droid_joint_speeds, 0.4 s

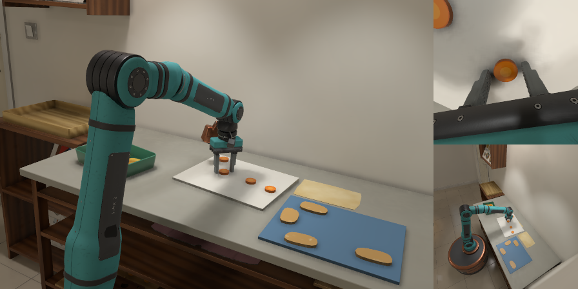R joints 9 7 106 1 67 -54, 694 -95 27, 0 1 -100, -71 71 0, 51. Camera -574 -574 600, 87 35 -33, 40 -92 7

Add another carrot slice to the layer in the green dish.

[0.00, 0.00, 0.00, 0.00, 0.00, 0.00, 0.72]
